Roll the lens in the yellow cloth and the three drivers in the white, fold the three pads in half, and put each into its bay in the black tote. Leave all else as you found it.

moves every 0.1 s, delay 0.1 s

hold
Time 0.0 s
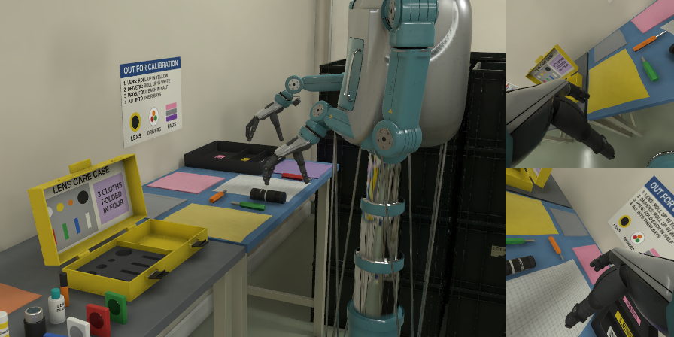C515 R513612778500600500400500496096t515488623i521606624m504606625e607553771 L527620668500600500600500504096t515512623i521394624m504394625e592574607

Le495500497
Le487500492
Le483499490
hold
hold
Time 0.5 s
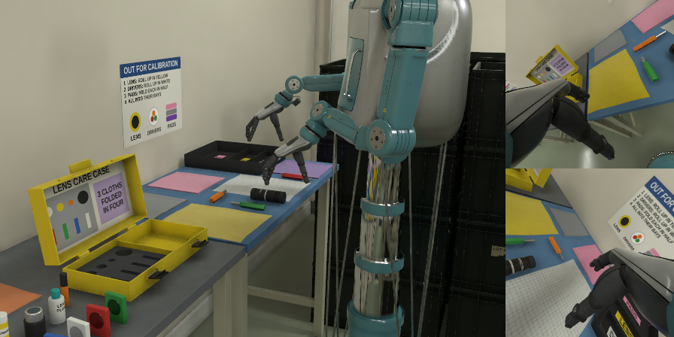C515 R513612778500600500400500496096t515488623i521606624m504606625e607553771 L527620668500600500600500504096t515512623i521394624m504394625e587574604

hold
B500500499
B503499491
B507497476
B512495461
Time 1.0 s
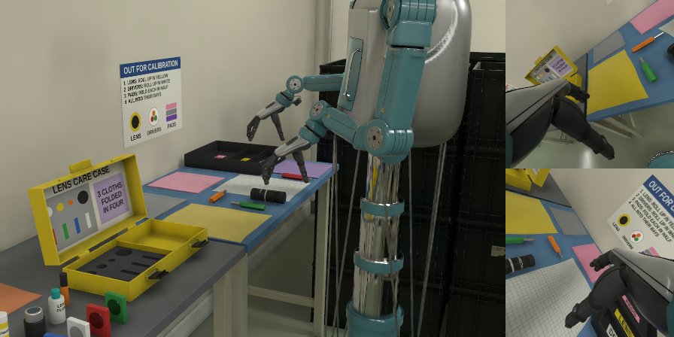C515 R515612780500600500400500498096t515488623i521606624m504606625e608553771 L527620669500600500600500502096t515512623i521394624m504394625e586574604

B516494448
B519493439
B520492434
B520492432
B520492434
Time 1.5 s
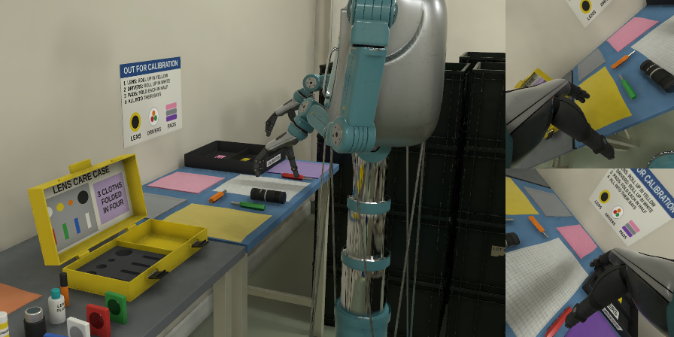C515 R533612800500600500402500520096t515488623i521606624m504606625e621553770 L521620689500600500598500480096t515512623i521394624m504394625e565574611

B518493440
B515494450
B511496462
B507497477
B503499491
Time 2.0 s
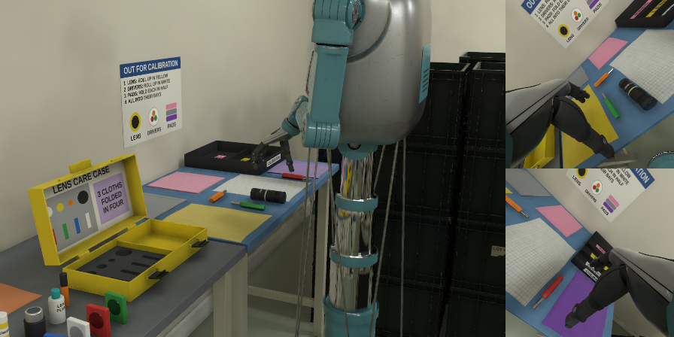C515 R553612813500600500408500539096t515488623i521606624m504606625e635553766 L519620707500600500592500461096t515512623i521394624m504394625e546574623

hold
hold
hold
hold
R499500500 L499500500
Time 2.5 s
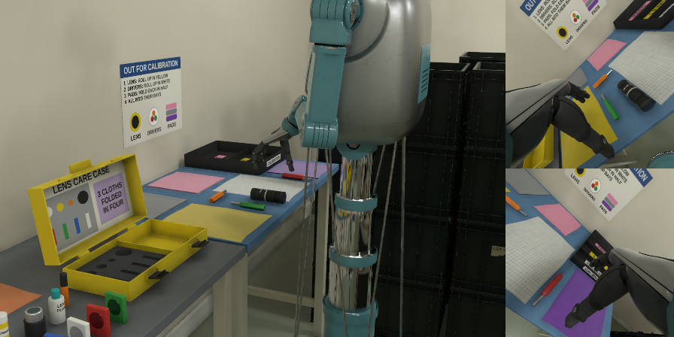C515 R554612813500600500408500540096t515488623i521606624m504606625e636553766 L519620708500600500592500460096t515512623i521394624m504394625e545574624

R497501495500497500500 L493500495501501500500t500497501i500502501m500501500
R495502489500494500500 L486500490t500493502i500505501m500503500
R494503485500491500500t500504501i500497501m500498500 L481501487502501501500t500499500i500501500m500501500
R492504483500490500500t500502501i500498501 L477501484503502502500t500493502i500505501m500504500
R490504481500488500500t500503501m500499500 L473501482503503501500t500499500i500503500m500502500
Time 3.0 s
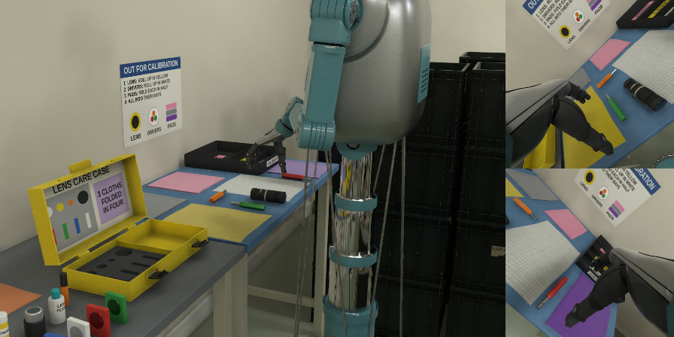C515 R552613809500600500405500530096t515490624i521604625m504605625e636553767 L513620704499600502591502459096t515508624i521398625m504396625e542574620

R489504478500487500500t500501500i500499500m500498500 L470501480503503501500t500495500i500506500m500505500
R488504477500486500500m500498500 L467501478504503501500m500505500e479493471
R488504475499485500500t500501500i500499500m500497500 L465501476505503502500t500497499i500505500m500505500e478491470
R487505474499484500500t500504501m500499500 L464501475504503501500t500496500i500504500m500505500
R486506472500483500500t500509502i500499500m500498500 L464501475504503501500t500495500i500506500m500505500
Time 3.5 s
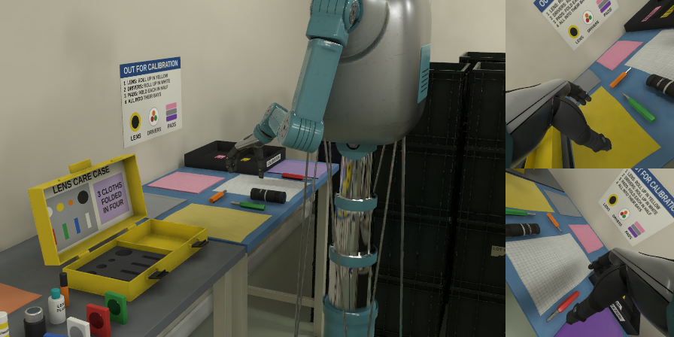C515 R546615796500600500400500505093t515492624i521598627m504602625e634552769 L496621692497600509589507454083t515502624i521406625m504403625e532571605

R486506471500483500500t500501500i500502499m500497500 L464501475504503501500t500494500i500505500m500505500
R485505471499482500500t500503500i500505498m500498500 L464502475504503501500i500506500m500505500
R485506470499482500500t500498499i500508498m500498500 L464502476504503502500t500495500i500505500m500505500
R485506469500481501500t500501499i500504498m500497500 L466501477504503501500t500495500i500506500m500505500
R485506469500481501500 L469501478504503501500t500495500m500505500e483483481
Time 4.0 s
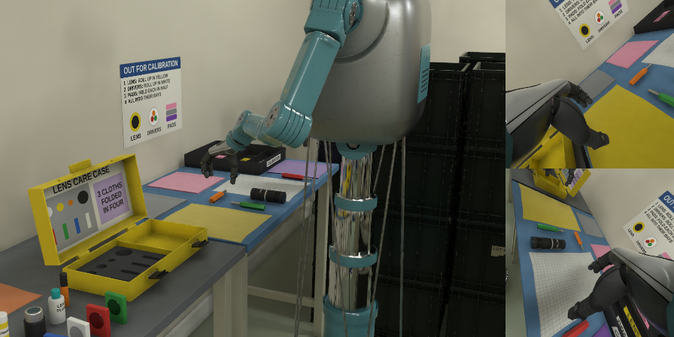C515 R538619780500600500404500472088t515497625i521599626m504600625e628553772 L476621679495598517585513450067t516494624i521414625m504410625e523564592

R485506469499481500500t500502500i500498499m500496500 L471501480504502501500t500495500i500505500m500505500
R484506469499482500500i500497499 L475501483503502501500t500496500i500503500m500505500
R484505470500482500500t500506500i500499500e478511496 L479501485503502500500t500495500i500503500m500505500
R485505471500482500500t500502500i500498500m500498500 L484501488502502500500t499500500i500501500m500501500
R486506471500483500500t500503500i500497500 L488501491t500495500i500505500m500502500
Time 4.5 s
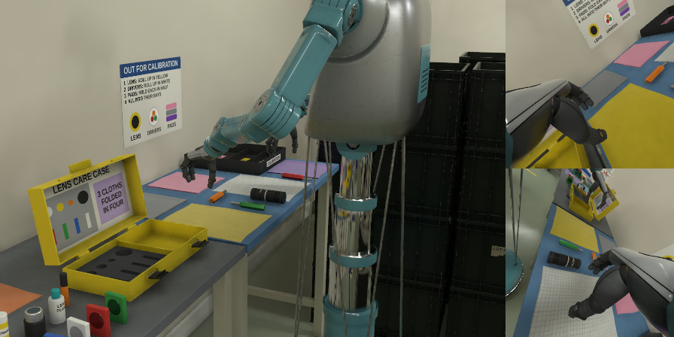C515 R529622764500600500420500441080t516501624i521597625m504595625e617558773 L462622670495597523583517447054t515488624i521420625m504418625e516556584

R487505472499483500500t500506501i500493501m500496500 L493501496t500499500i500501500m500502500
R487505474499484500500t500501500i500496500m500497500 Lt500496500i500502500
R487505475500485500500t500503500m500499500 Lt499500500i500498500m500502500
R488504477500486500500t499499499m500498500 Lt500501500
R490504479500487500500t500502500i500499500 L500500500501500500500t500501500
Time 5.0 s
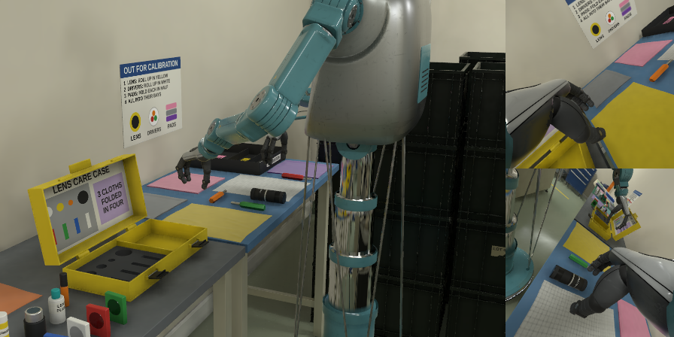C515 R522625749500600500441500419072t516505625i521591625m504592625e604562770 L460622669495597523583517446049t515485624i521422625m504420625e514555583

R491504480500489500500t500499500
R492503483500490500500
R493502486500491500500t500499500m500499500
R494502489500493500500
R496502492500495500500
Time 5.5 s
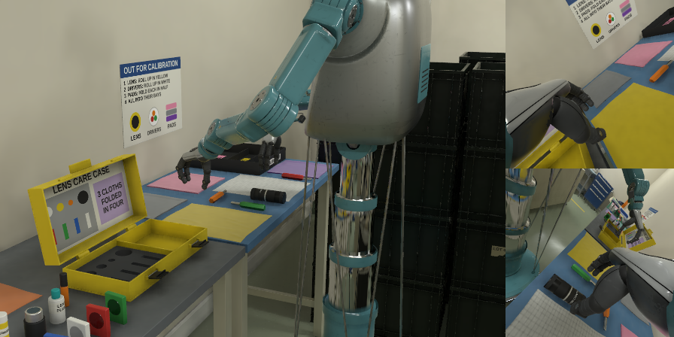C515 R517627740500600500458500409071t515504624i521590625m504590625e594564767 L460622669495597524583517446050t515486624i521421625m504421625e514555583

R498501496
R499500498
hold
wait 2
L500499500
hold
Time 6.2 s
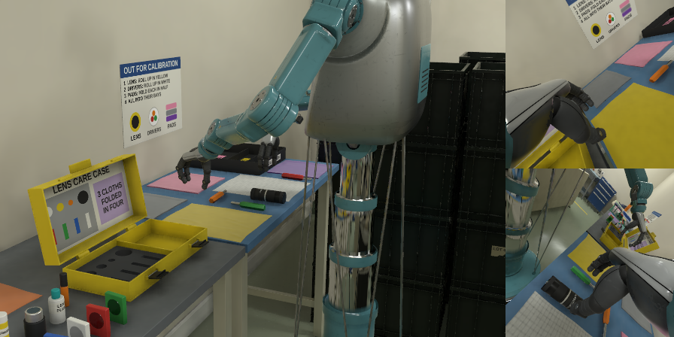C515 R516627738500600500461500408071t515504624i521590625m504590625e592564766 L460622669495597524583517446050t515486624i521421625m504421625e514555583

Re501505501 Le498502497
Re502508502 Le497504496
R500499500e502508503 Le498506496
Re501508504 L500499500e498506496
Re501510504 Le497507495
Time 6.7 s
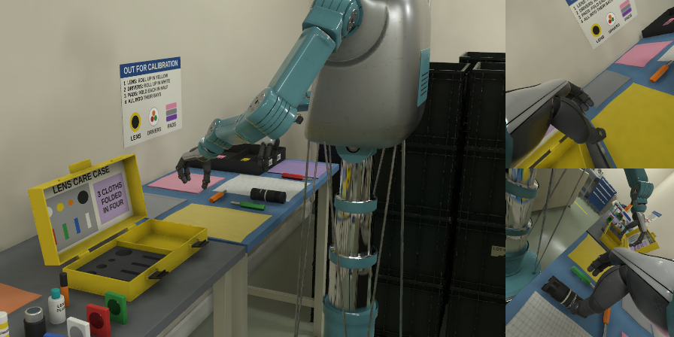C515 R517627738500600500461500408071t515504624i521590625m504590625e592567767 L460622669495597524583517446050t515486624i521421625m504421625e513556582

Re501511504 Le496508495
Re501512505 Le496509495
Re501514505 Le496510494
Re501515506 L500499500e495511494
Re500516506 Le495511494
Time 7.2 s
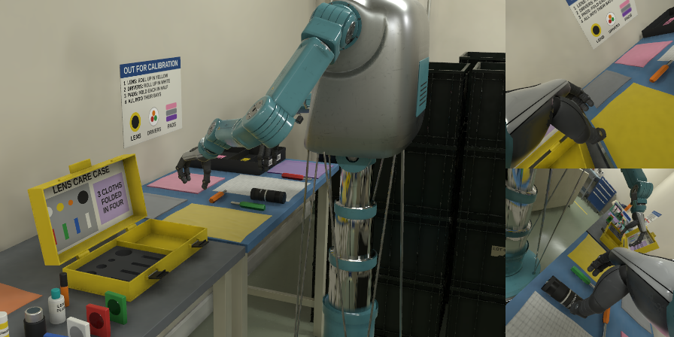C515 R517627738500600500461500408071t515504624i521590625m504590625e593573770 L460622669495597524583517446050t515486624i521421625m504421625e511561579

Re500516506 Le495512494
Re499517506 Le494512495
R500499500e498517506 Le494512495
Re498517506 Le494512495
Re498517507 Le494512496
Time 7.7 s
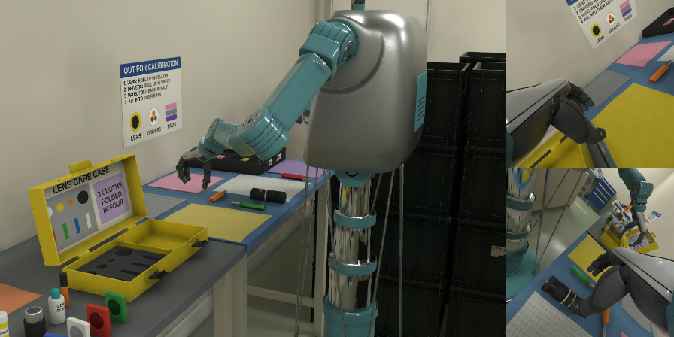C515 R516627738500600500461500408071t515504624i521590625m504590625e593582773 L460622669495597524583517446050t515486624i521421625m504421625e508567576

Re497517507 Le494513496
Re496517506 Le494513496
Re496517506 Le494512496
Re496517506 Le493512497
Re495517506 Le493512497
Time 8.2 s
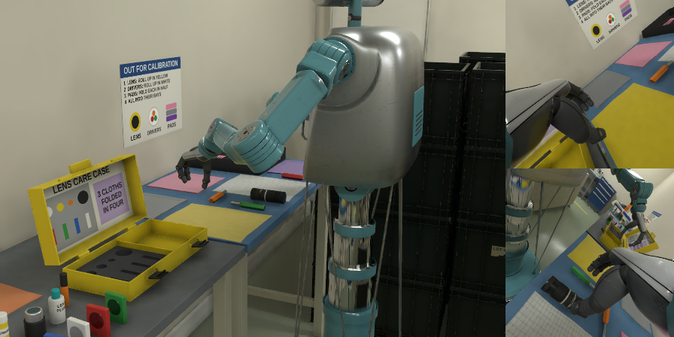C515 R516626738500600500461500408071t515504624i521590625m504590625e591591776 L460621669495597524583518446050t515486624i521421625m504421625e505574574

Re494517506 Le493513497
Re494517506 Le493513498
Re493517506 Le493513498
R500501500e493517506 Le493513498
Re492517506 L500501500e492513499
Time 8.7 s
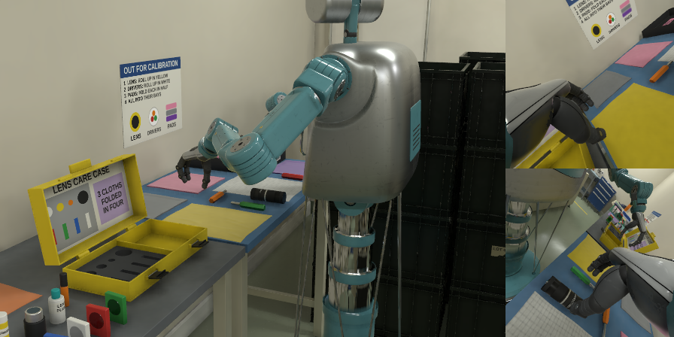C515 R517626738500600500461500408071t515504624i521590625m504590625e588600780 L460621669495597524583517446050t515486624i521421625m504421625e501581573

Re491517506 Le492512499
Re491517506 Le492513499
Re492515505 Le493511500
Re493512504 Le494509500
R500501500e494509503 Le495507500
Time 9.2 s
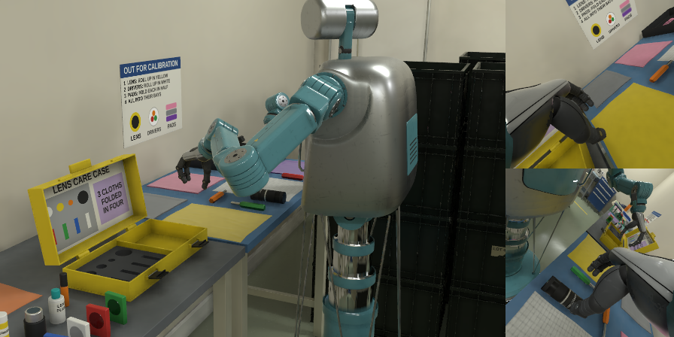C515 R517627738500600500461500408071t515504624i521590625m504590625e583609783 L460622669495597524583517446050t515486624i521421625m504421625e497588572

Re495508502 Le496507500
Re496507502 L500501500e497506500
Le497504500
L500501500
hold
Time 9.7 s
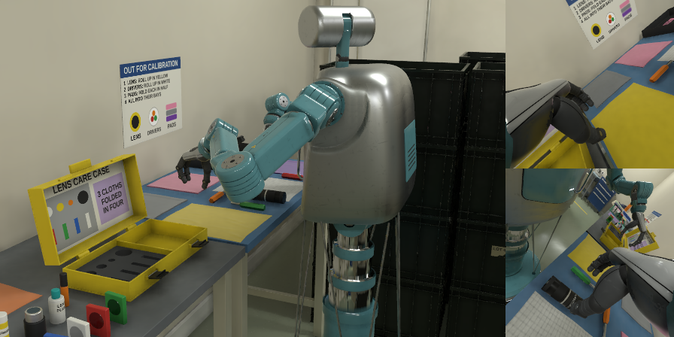C515 R517627738500600500461500408071t515504624i521590625m504590625e580613784 L460622668495597524583517446050t515486624i521421625m504421625e495591572

hold
hold
hold
R500509500
R499518500
R499523500t500501500
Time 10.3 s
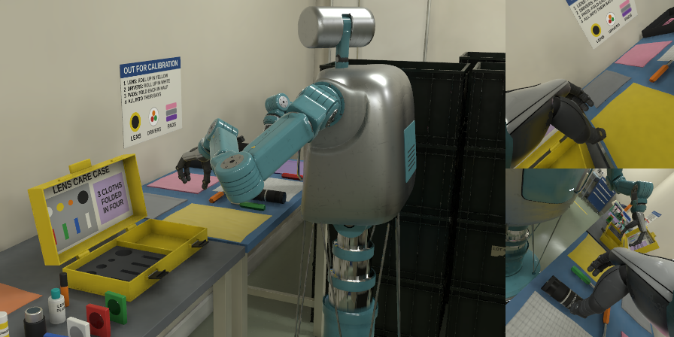C515 R516628738500600500461500408071t515504624i521590625m504590625e581614784 L460622668495597524583517446050t515486624i521421625m504421625e495591572

R499525499t499500500
R499527499t500504500i500497500m500498500
R499528499t500501500i500498500
R499527500t500503500m500499500
R499525500t500507500i500496500m500497500
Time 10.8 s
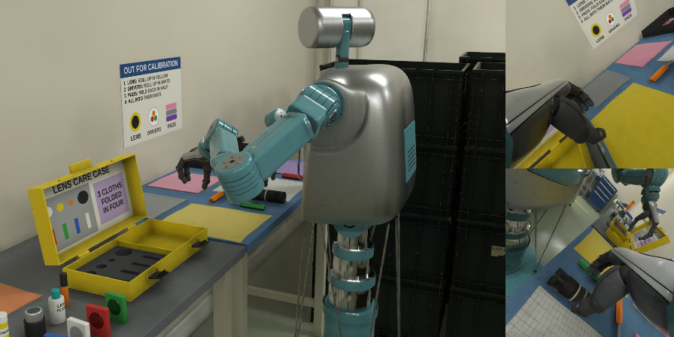C515 R516642738500600500461500408067t515506624i521588625m504588625e586617781 L460622668495597524583517446050t515486624i521421625m504421625e495591572

R499522499t500501500i500499500m500499500
R499519499t500505500i500496500m500497500
R500514500t500498500i501500500m500499500
R500509500
Rt500498500e501504497
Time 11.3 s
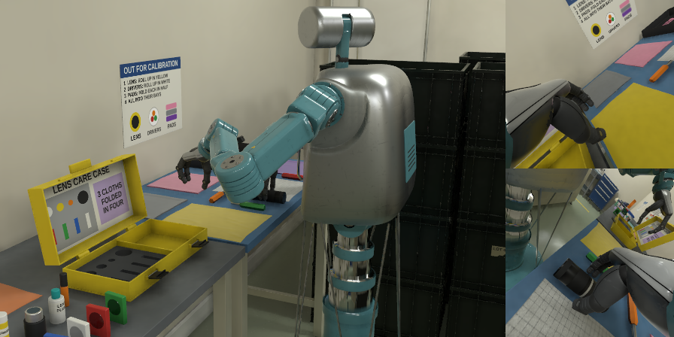C515 R515653738500600500461500408060t515510625i521584625m504586625e589619779 L460622668495597524583517446050t515486624i521421625m504421625e495591572

hold
hold
Rt500502500i500497500m500497500
Rt500508500i500492500m500492500
Rt500511500i500488500m500488500
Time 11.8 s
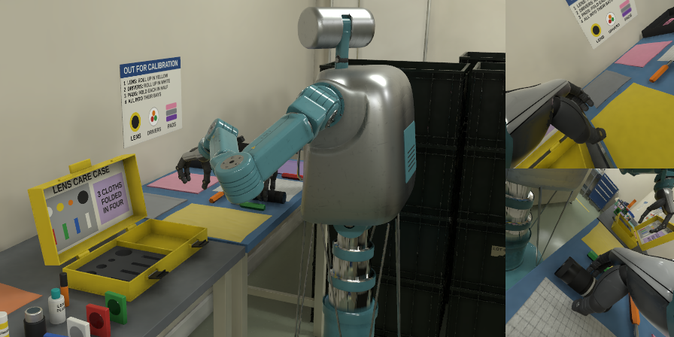C515 R515654738500600500461500408061t515509625i521585625m504585625e589620778 L460622669495597524583517446050t515486624i521421625m504421625e495591572

Rt500511500i500488500m500488500
Rt500510500i500489500m500489500
Rt500499500i500499500m500500499
R500501501t501506499i499495499m500499499
Rt501515496i499491497m500496498
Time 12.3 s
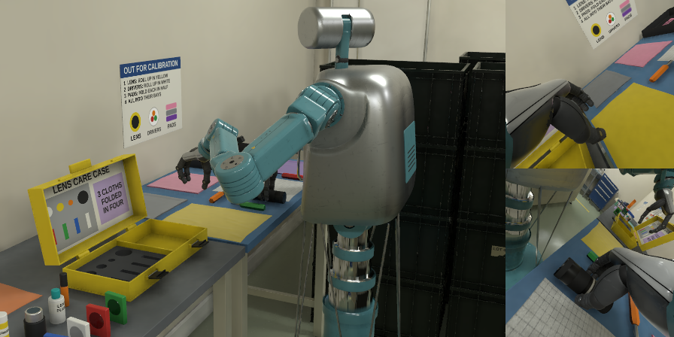C515 R515654738500600500461500408040t515518625i522573626m504573626e589620778 L460622668495597524583517446050t515486624i521421625m504421625e495591572

Rt501520495i499487497m500494498
Rt501518496m500493498
Rt501519496i500484497m500490498
hold
Rm500491498
Rt501520495
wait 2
R500494500 L497500498
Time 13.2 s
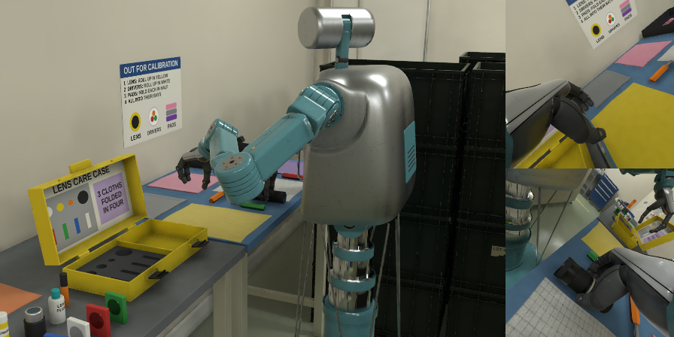C515 R515654738500600500461500408038t515520624i522572626m504573625e589620778 L460622668495597524583517446050t515486624i521421625m504421625e495591572

R499487500500501500500 L495500495500501500500
R498481499500503500500 L493501492
R498479499500503500500 L491502491500501500500
R498481499500504500500 L489502489500502500500
R497484498500505500500 L489501489501502499500
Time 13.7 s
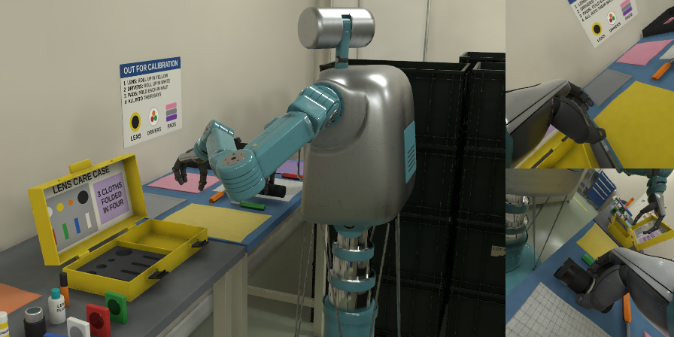C515 R515647738500600500458500409038t515520624i522572626m504573625e587619779 L457622666495597524582517445050t515486624i521421625m504421625e496588569

R495488497500506500500 L488501488
R493491495500507500500 L487501487501502500500
R490494492499510500500 L487502486
R487495489500512500500 L487502486500502500500
R484494487500514500500 L487502487
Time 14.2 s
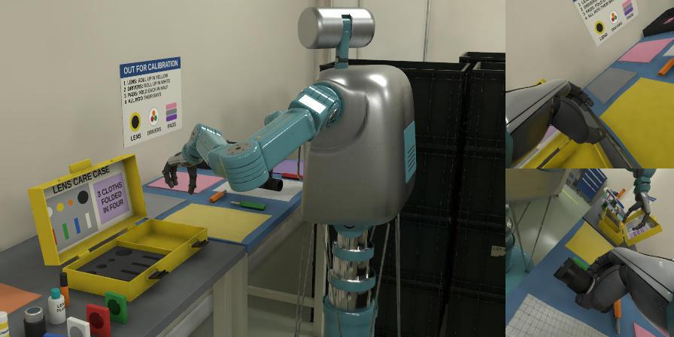C515 R512642735500600500446500416038t515520624i522572626m504573625e584619778 L450623659497597526580518443050t515486624i521421625m504421625e498582564

R482494485500516500500 L487502488501502499500
R480495483500518501500 L488502488
R479496481500519501500e484511475 L489501489501501500500
R478496480500519500500 L491501490500501500500
R478497480500519500500 L492502491500501500500
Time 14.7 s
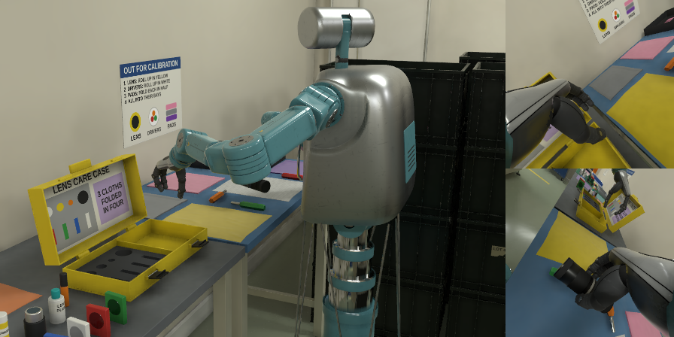C515 R501639727500600500423500436038t515520624i522572626m504573625e576624769 L444624653499596527578518440050t515486624i521421625m504421625e500577562

R478497480500519501500 L494501494500501500500
R479497480500519501500 L495500495
R481498481500518500500e481502480
R482498482500516500500e480497488
R483499483500515500500e480495491
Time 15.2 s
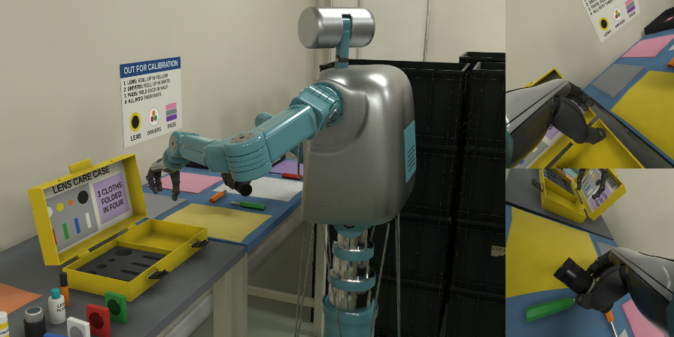C515 R490638716500600500406500467038t515520624i522572626m504573625e566627756 L441624649499596527578517439050t515486624i521421625m504421625e500576561

R483500483500515500500e480495490
R483503481500515500500e480494489
R482504480500515501500e480494486
R482506481500516501500t503521495i499486496e483496480
R482506481500516500500e485497474
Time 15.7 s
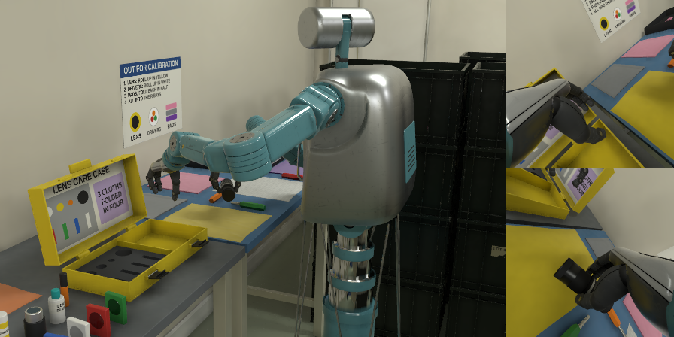C515 R480640707500600500400500495038t515520624i522572626m504573625e555624749 L441624649499596526578517439050t515486624i521421625m504421625e500576561

R483507480500515500500e484494476
R484507480500515501500e482491482
R485507482500514501500e482489485
R486507483500512500500e482488486
R487506485500511500500e483488488
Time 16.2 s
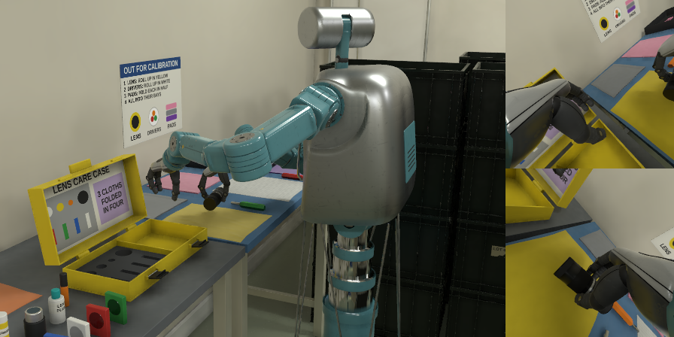C515 R471644696500600500403500524038t516520624i521572625m504572625e546620738 L441624649499596526578517439050t515486624i521421625m504421625e500576561

R489506487500509500500e485489490
R492504490500507501500e489490492 L500500500
R495503493500505501500e493493494
R497501496499503500500t500521495m500493498e496496497
hold
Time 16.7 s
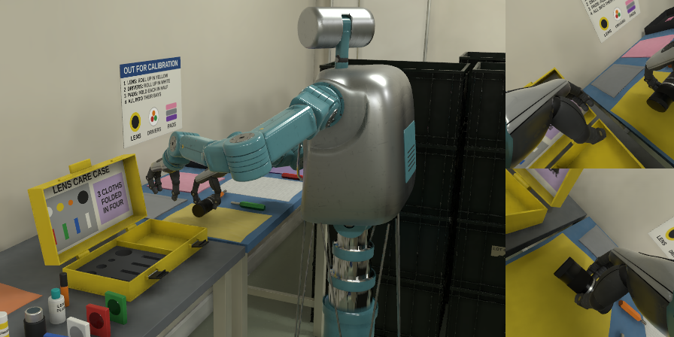C515 R466647690500600501408500539038t516520624i521572625m504572625e539615733 L441624649499596527578517439050t515486624i521421625m504421625e500576561

hold
hold
hold
hold
R500502500
R500504500e498498504
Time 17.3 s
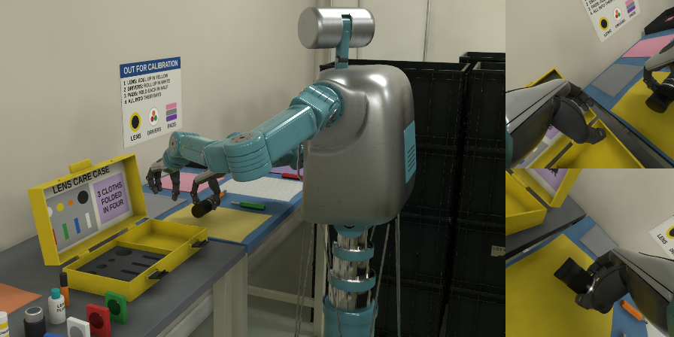C515 R465647690500600500408500539038t515520624i521572625m504572625e538614732 L441624649499596527578517439050t515486624i521421625m504421625e500576561

R501506500e497497506
R500507500e497497505
R500508500e498498504
R500507500e498498504
R501506500e498498504
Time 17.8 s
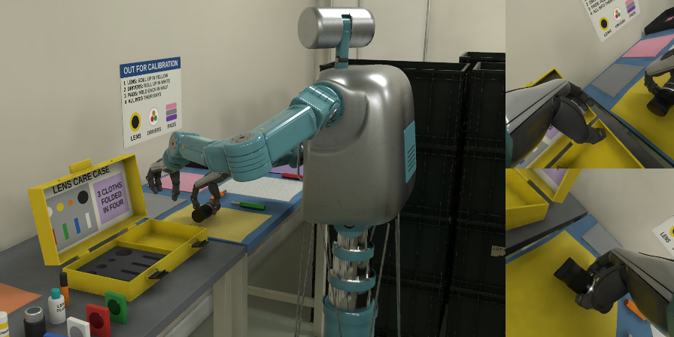C515 R466652690500600500408500539038t515520624i521572625m504572625e537614734 L441624649499596527578517439050t515486624i521421625m504421625e500576561

R501504500e497497504
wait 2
R500499500
hold
R500500500t501516497i499490498m501495499
Rt500505499i500496499m500498499
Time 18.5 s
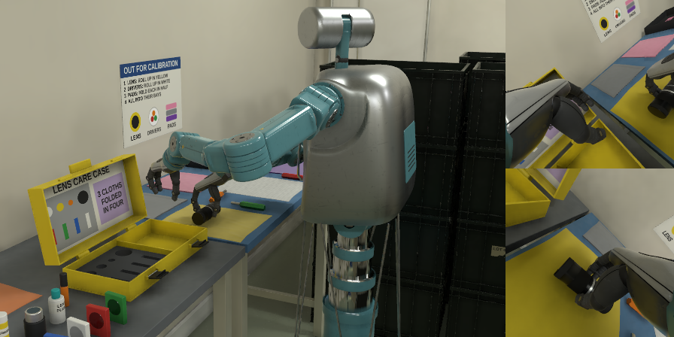C515 R466653690500600500408500539038t515520624i521572625m504572625e536613736 L441624649499596527578517439050t515486624i521421625m504421625e500576561

Rt500499500i500501500m500501500
Rt500499500i500501500
Rt500499500i500502500m500502500
Rt500498500i500502500m500503500
Rt500495500i500506500m500506500
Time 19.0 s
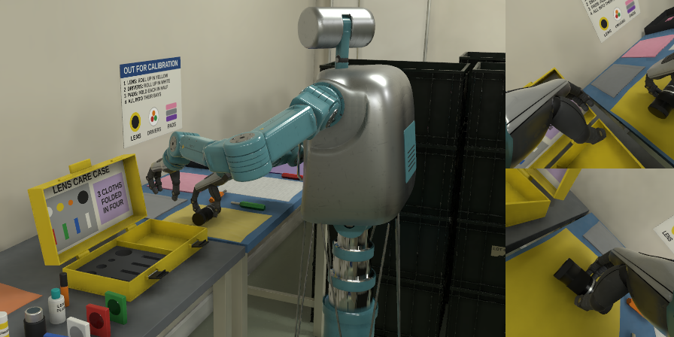C515 R466653690500600500408500539043t515517624i521574625m504574625e536613736 L441624649499596527578517439050t515486624i521421625m504421625e500576561

Rt500493500i500508500m500507500
Rt500495500
Rt501498500m500503500
hold
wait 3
R500494500e495494504 L500500501
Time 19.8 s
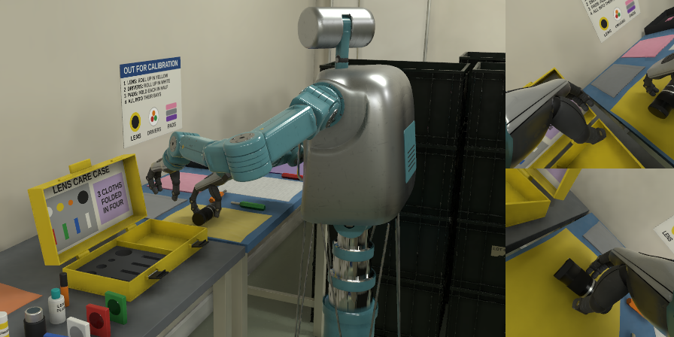C515 R466653690500600500408500539056t515511624i521582625m504582625e536613736 L441624649499596527578517439050t515486624i521421625m504421625e500576561

R500487500e490489508 L500501503
R499482501e488486509 L499501505
R499481502e488485509 L498502507
R500484502e490486508 L498502509
R500489502t500502500i500499500e492489507 L498503510t500499500
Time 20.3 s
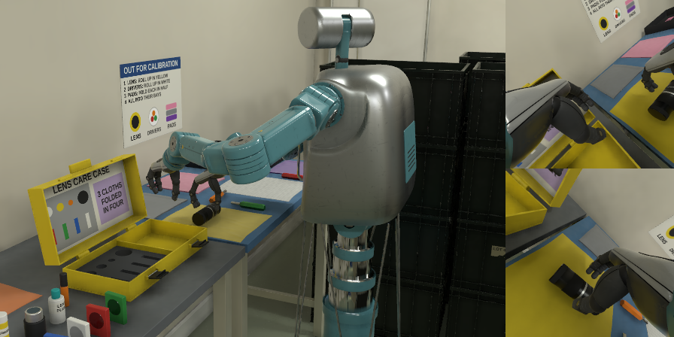C515 R466646690500600500408500539056t515511624i521582625m504582625e532607740 L440625651499596527578517439050t515486624i521421625m504421625e499578563

R497494506500499500500m500499500e493489510 L498505515499499500500t500495500i500503500m500502500
R493497513500498500500t500503500i500497500m500497500e493487516 L498508520497498499500t500498500i500502500
R489499521500497500500t500503500i500498500m500499500e494484523 L497512526495497499500t500497500i500502500
R487499527500495500500t500509499i500495499m500497499e496485526 L497515531494496499500t501492499i500506500m500503500
R485500531500494500500t500504500i500496500m500495500e501489526 L496517533493495498500t500497500i500504500m500504500
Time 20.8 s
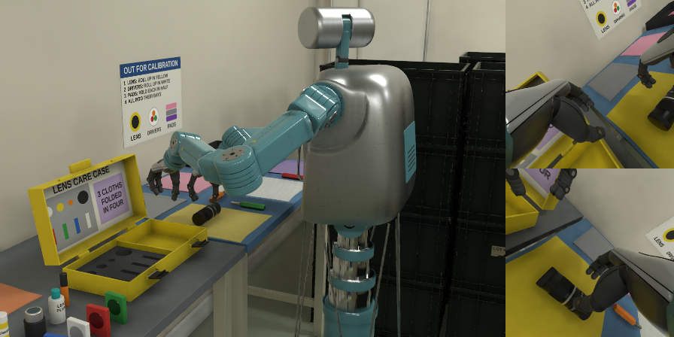C515 R463643695500600500407500537052t516514624i521580625m504580625e528600747 L439629660500597523579514441046t515483624i521423625m504422625e494588571

R485500531500495500500t500504500i500495500 L497518533492495498500t500494499i500504499
R486500528500496500500t500503500i500496500m500496500 L497518529493496499500t499500500i500502500
R488500523500496500500i500495500m500495500 L498519523494496499500t500499500
R490503517499497500500t499503500i500496500m500495500 L497520517495497499500t501493499i500505499m500503499
R491507514498499500500t499503500i500496500m500495500 L498520513496499500500t500498500i500503500m500505500
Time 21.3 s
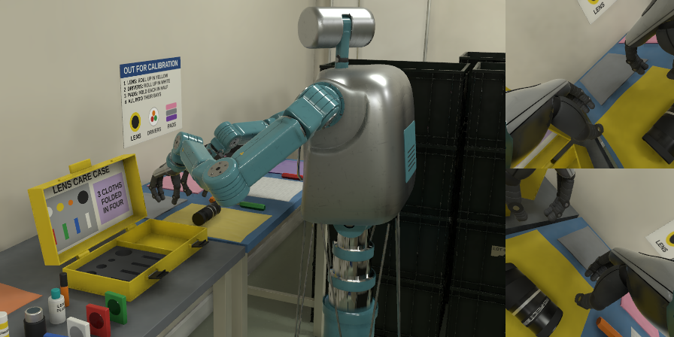C515 R456643711500600500404500528038t516521624i521573625m504574625e529596758 L438639676502599510584504447035t515478624i521428625m504426625e487600591

R493512511497499501500t500503500 L498521509497499500500t500497500i500502500m500502500
R494516509497499501500m500499500 L498521507498499500500t499502501i500499501
R496517507498499501500t501508498i500495499m500497499 L499519506t500500501m499500500
R498515504498500501500t500499500i500501500m500500501 L499516504499500500500t500495499i500504499m500503499
R499512502t500504500i500497500m500498500 L500513502t500499500i500501500m500501500
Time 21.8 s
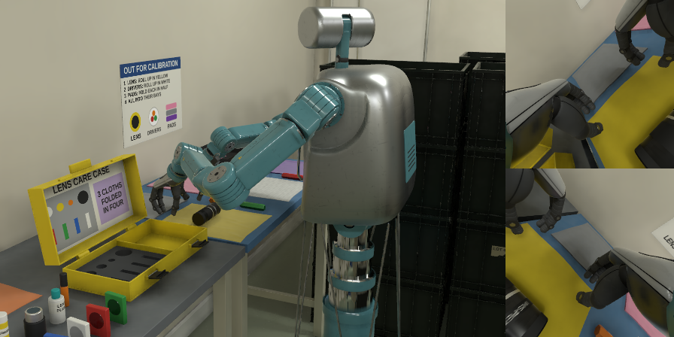C515 R452650716499600496403500526029t515525624i521568625m504569625e532598760 L437650681503600505585500448030t515475624i521430625m504429625e487605599

R499509501t499498501i500501501m500500501 L500510501t500501500m500502500
R500508500t500502500i500499500m500498499 L500508500
R500507500t500498501i500501501m500501500 L500507500
R500505500i500501500 L500505500
R500504500t500499500m500501500 L500503500
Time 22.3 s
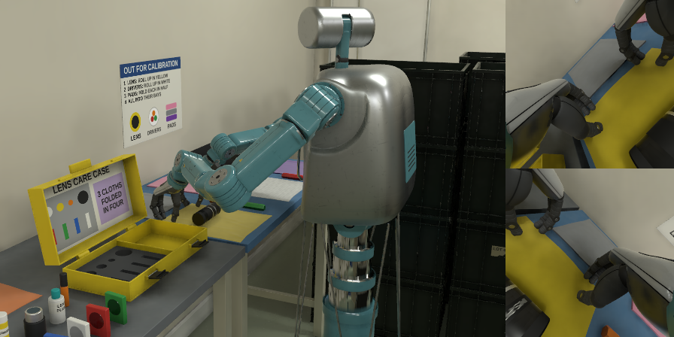C515 R452655717499600495404500526026t515527624i521567625m504567625e533601760 L436655681503600504586500448028t515474624i521432625m504432625e488607600

L500502500
hold
hold
hold
R501501499501500501500 L501501499
L501501499500500502500
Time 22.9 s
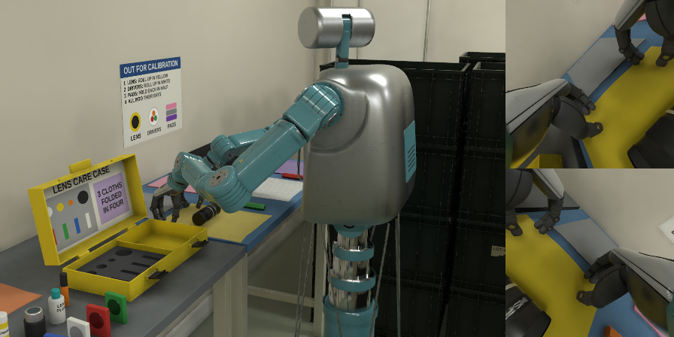C515 R452656717499600495404500526028t515526624i521568625m504568625e533601759 L436656681502600504585500448028t515474624i521432625m504432625e488607600

R501502499501500501500 L501502499
R501502499502500501500 L501503500500500502500
R501502500 L501503500
hold
Rt500499501
